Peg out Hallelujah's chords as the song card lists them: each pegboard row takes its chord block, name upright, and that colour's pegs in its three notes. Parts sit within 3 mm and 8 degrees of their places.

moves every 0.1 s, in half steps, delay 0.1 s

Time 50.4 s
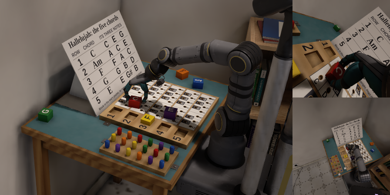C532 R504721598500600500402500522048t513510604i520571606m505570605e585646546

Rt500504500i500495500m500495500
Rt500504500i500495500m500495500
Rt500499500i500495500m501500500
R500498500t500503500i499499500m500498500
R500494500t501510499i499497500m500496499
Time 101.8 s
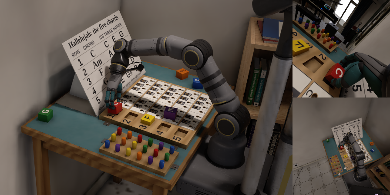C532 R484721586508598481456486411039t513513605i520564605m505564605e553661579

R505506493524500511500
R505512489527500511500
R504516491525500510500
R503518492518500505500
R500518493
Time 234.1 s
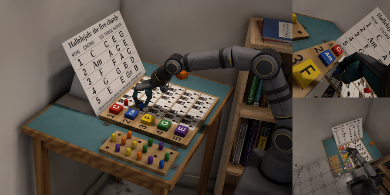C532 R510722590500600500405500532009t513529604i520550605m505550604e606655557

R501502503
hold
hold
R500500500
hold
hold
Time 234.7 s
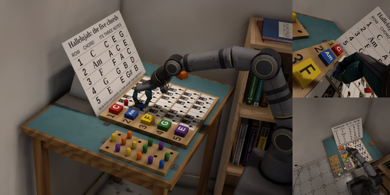C532 R510722590500600500405500532009t513529604i520550605m505550604e606655557

hold
R502504501498500503500
R503510502497500508500
R503512502497500508500
R503510502t501507498i500496499m500497499
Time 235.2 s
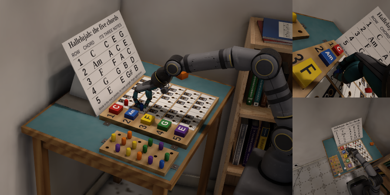C532 R510723590499600499405499532009t513529604i520550605m505550604e607655557

Rt500502500i500499500m500499500
Rt500499500i500501500m500501500
R500500500t500499500i499501500
Rt500498500i500502500m500502500
Rt500498500i500503500m500503500
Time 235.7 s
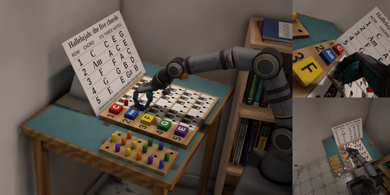C532 R510724590497600499405497532012t513527604i520552605m505552605e607655558

Rt500494500i500506500m500506500
Rt500494500i500505500
hold
hold
Ri500501500m501501500
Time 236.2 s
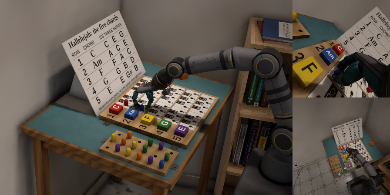C532 R510724590497600499405497532024t512521604i520558605m505557605e607655558

hold
R500494500
R500478500
R503460492
R509454461500494500500
R516458424500488500500
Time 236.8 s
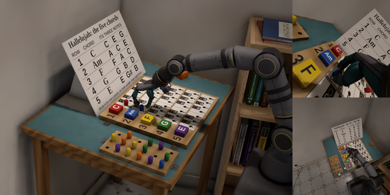C532 R510721589496600499405497532025t512521604i520559605m506558605e608654557

R523472391500478500500
R527484374501472498500
R531494365501468498500
R530498362499464497500
R531498360499462497500
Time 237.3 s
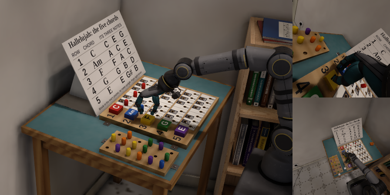C532 R515716566497600499401497516025t512521604i520559605m506558605e615649549

R530498362499460497500
R530500362502460497500
R530500362502460497500
R530500362501462498500
R530500362499464497500
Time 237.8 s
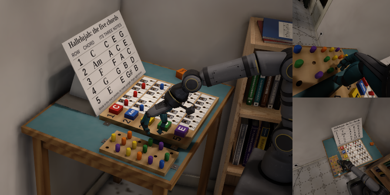C532 R521716535499600500401499485025t512521604i520559605m506558605e622647541

R528502368499468497500
R526504376499474497500
R521510402500482500500
R516514432500488500500
R510514463
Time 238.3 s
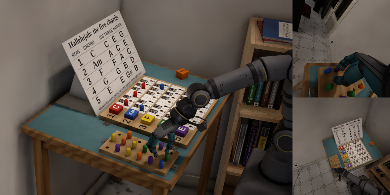C532 R525717513500600500405500469025t512521604i520559605m506558605e623647538

hold
R501504496
hold
hold
hold
hold
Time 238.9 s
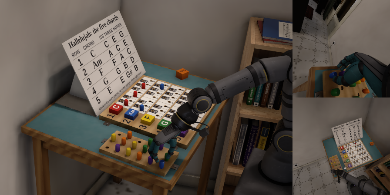C532 R526719510500600500405500468025t512521604i520559605m506558605e622647538

R501512503
R501524503t500503500i500498500m500498500
R501530503t500505500i500496500m500496500
R499528502i500496500
R499520502t500504500i500496500m500496500
Rt500504500i500495500m500496500
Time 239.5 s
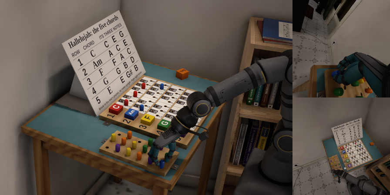C532 R526723510500600500405500467018t513524604i520556605m506555605e621647539

Rt500504500m500496500
Rt500501500i500499500m499500500
Rt500504498i500499499m500499499
R499496502t501508497i499497499m500497499
R499492502m500496499
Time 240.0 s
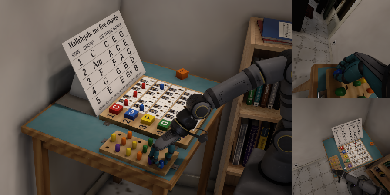C532 R526724510500600500405500467012t513527604i520552605m505553605e620647539

R501482503
R501464503t500504499
R501448510
R497440538500506500500i500498499m500497499
R493442574500512500500
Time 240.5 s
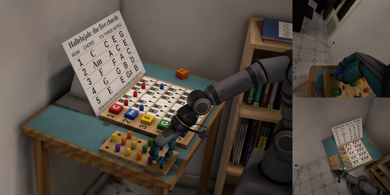C532 R526720510500600500405500468010t513529604i519551605m505552605e622647538

R490460608500520500500
R488478626500524500500
R487492634498530499500
R486498639500532500500t500506499i500497500m500497499
R488500640500536500500
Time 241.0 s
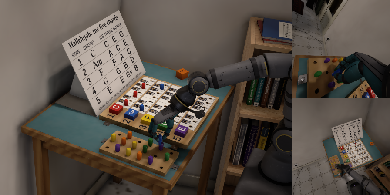C532 R524712530500600500402500480010t513529604i520551605m505552605e626646538

R488500640500536500500t500507498m500496498
R488500640500538500500i499497499
R488500640500540500500t500508497
R486500639500540500500i499496498m499495498
R486500639501538498500t501509497
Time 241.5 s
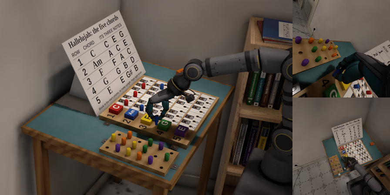C532 R522712558500600499400500506010t513529604i520550605m506552605e623647543

R486500639503536499500
R488500640502536501500t501507498i500497499
R488500640502534501500t500506499i500498500m500496499
R487502637500532500500t500507498i499497499
R488512628500526500500t501509497m500495498
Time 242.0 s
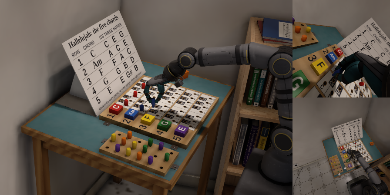C532 R520712586500600500405500531009t512529604i520550605m505551605e616649551

R490526615502520501500t501509497i499496499
R494538582502514501500
R497542548
R499532521t500505499i500498499m500496499
hold
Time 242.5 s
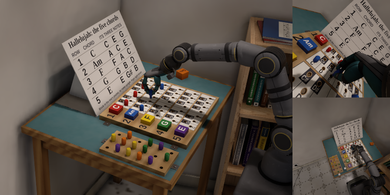C532 R518717606500600500410500544009t513529604i520550605m505551605e609654559

R499508502
hold
hold
hold
hold
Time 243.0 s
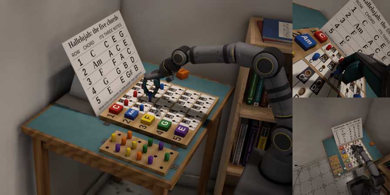C532 R518720607500600500410500544010t512528604i520550605m505551605e609655560

R500502500
R500506500
R500508500
R500510500
R502510501
R501510503
R501508503
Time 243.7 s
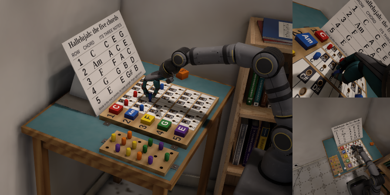C532 R518722607500600500410500544010t512528604i520550605m505551605e609655560

R500506500
hold
hold
hold
R501506498506500502500
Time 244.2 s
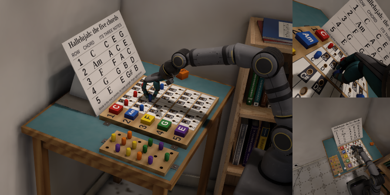C532 R518723607500600500410500544010t512528604i520550605m505551605e608655560

R502512497511500505500
R502512497511500505500
R501510498t500505499m500497499
Rt500502500i500499500m500499500
R500502500t500499500i500501500m500501500
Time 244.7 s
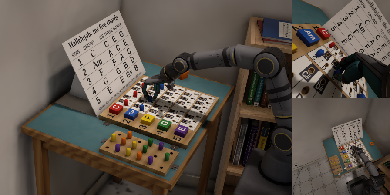C532 R518724607498600505410496544010t512528605i520550605m505551605e609654558

Rt500499500i500502500m500502500
R500496500t500498500i500503500m500502500
R500480500t500497500i500503500m500503500
R499462494t500494500i500506500m500505500
R493454467500494500500t500494500m500505500
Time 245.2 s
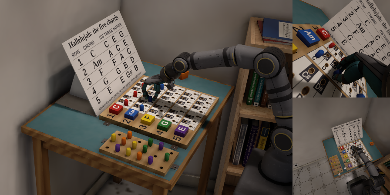C532 R518723607498600506410496544016t512525605i520553605m505554605e609654558

R488456435500488500500
R482468400498480499500i500502501
R479482382498472499500t501499500
R478492373497466498500
R477496370497464498500
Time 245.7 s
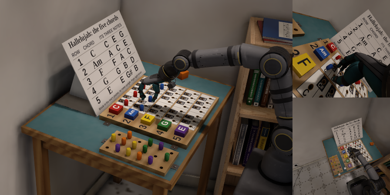C532 R515716591497600505406496533026t512520605i520558606m505559605e612652553

R475498369497462498500
R476500368497460498500e499498494
R476500368495458497500
R478500369495458497500
R475498369497460498500
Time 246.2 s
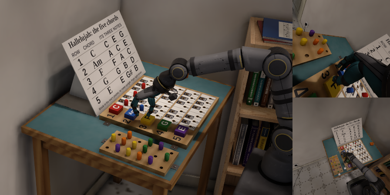C532 R510716564498600502400498507026t513520605i520558606m505559605e612651550

R475500369497464498500
R476502375497470498500
R480504384497474498500
R484510411498482499500
R490516439
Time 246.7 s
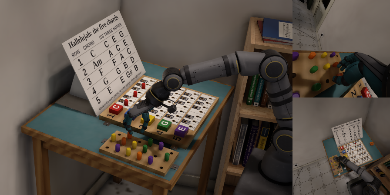C532 R505717538500600500401500484026t513520605i520558606m505559605e607652549

R495514468500494500500
hold
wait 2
R499500502
hold
hold
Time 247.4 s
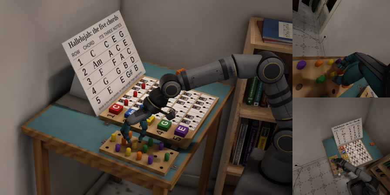C532 R504719532500600500402500480026t513520605i520558606m505559605e605653548

hold
R501512503
R501524503t500504500i500496500m500497500
R501530503t500506500i500494500m500495500
R501528503i500494500m500495500
R502520501t500505500i500494500m500495500
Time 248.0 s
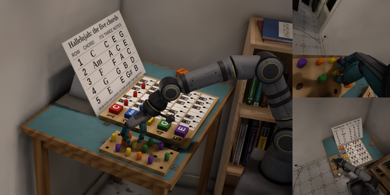C532 R504723533500600500402500480017t513525605i520553606m505555605e604654548

Rt500501500i500498500m500499500
R500504500t500505499i499496499m500497499
Rt500510497i499495498m500495498
Rt501512496i499494498m500494498
R499496502t501509497m500496498
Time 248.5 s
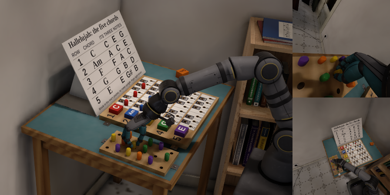C532 R504724532500600500402500480010t513528604i520550605m505551605e603654548

R501490503
R501480503
R502460504m500496499
R504444512500502500500
R518438543500508500500
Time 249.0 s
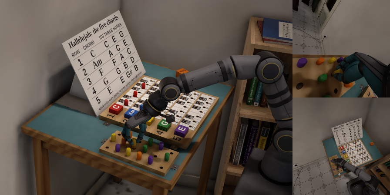C532 R504720533500600500402500480009t513529604i520549605m505551605e604654548

R532444578500516500500m500495498
R547462612500524500500t501509497
R555482629500528500500
R558494635498534499500
R558498638498538499500
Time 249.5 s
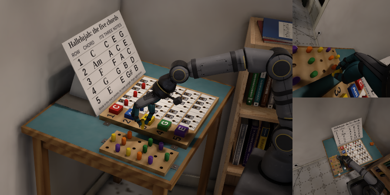C532 R511712550500600500400500493009t513529604i520549605m505551605e613650548

R559500636500540500500
R560500639500540500500
R560500639501540498500
R560500639501540498500
R558500638501538498500
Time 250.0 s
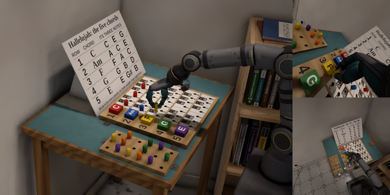C532 R524712578500600499402500521009t513529604i520549605m505551605e621648547

R559502636500536500500
R555510631500530500500
R551522619500524500500
R537536586501516498500
R523544553
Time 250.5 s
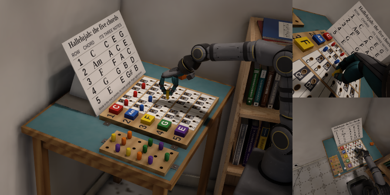C532 R535714604500600499409500542009t513529604i520549605m505551605e622648551

R509534523
hold
R501508503
hold
hold
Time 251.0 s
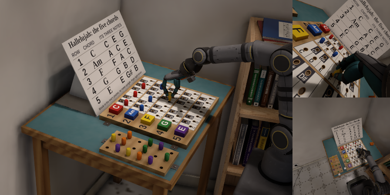C532 R537719608500600500410500544009t513529604i520549605m505551605e621649553

hold
hold
R502502497509500508500
R504504493517500514500
R504504493517500514500
R503504495
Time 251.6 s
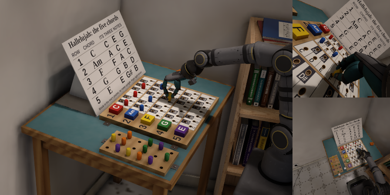C532 R538720608496600505410494544009t513529604i520549605m505551605e622648552

R501506498
R500508500
R499510502
R499512502
hold
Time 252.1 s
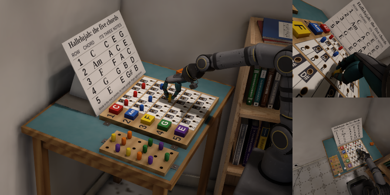C532 R538722608494599508410491543009t513529604i520549605m505551605e623648551

R500506500
hold
hold
hold
R499506502
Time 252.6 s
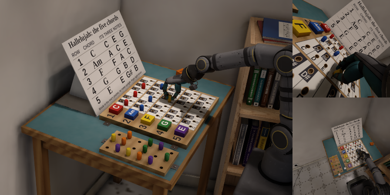C532 R538722608494599508410491543009t513529604i520549605m505551605e623648551

R499512502
R500514500
R500512500t500506498i499497499
Rt500502500i500499500m500499500
R502502501t500499500i500501500m500501500
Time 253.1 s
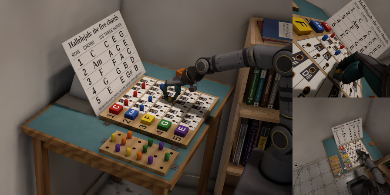C532 R538724608494599508410491543009t513529604i520549605m505551605e622648552

R502498501t500499500i500501500m500502500
R500494500t500498500i500502500m500502500
R498478499t500498500i500503500m500502500
R493460493t500494500i500507500m500505500
R473452468498494499500
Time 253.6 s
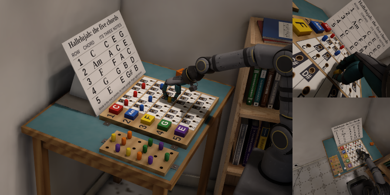C532 R538722607494599508410491543016t513525604i520554605m505555605e623648551

R450458437498486499500t500495500i500505500
R430472409497478498500
R418484394497472498500m500501500
R414494387495468497500
R411498385496464495500
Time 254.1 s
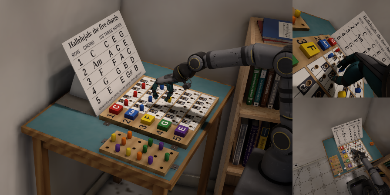C532 R524716591494600506405493530025t513521604i520558605m505558605e620648550

R411498385496462495500
R411500385496460495500
R412500383495460497500
R412500383495460497500
R412500383497462498500
